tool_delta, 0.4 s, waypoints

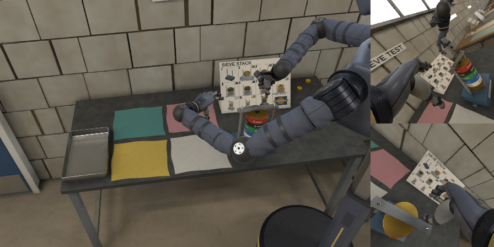R 353 993 1260, 0 100 0, -15 0 99, 51, tips 15 14 124, 24 79 125, 7 81 125, -10 40 66, -21 39 59. L 101 977 1119, 38 82 43, -54 58 -61, 96, tips 15 12 123, 21 -106 124, 4 -106 125, -13 -107 122, -28 -104 102. Base. Camera 1324, -2 69 72, 100 3 0

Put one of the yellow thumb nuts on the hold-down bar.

R390612497500500495501t500499500i500500500m500500500r500500500l499500499 L500499500500500500500i500500500m500500500 B500500500
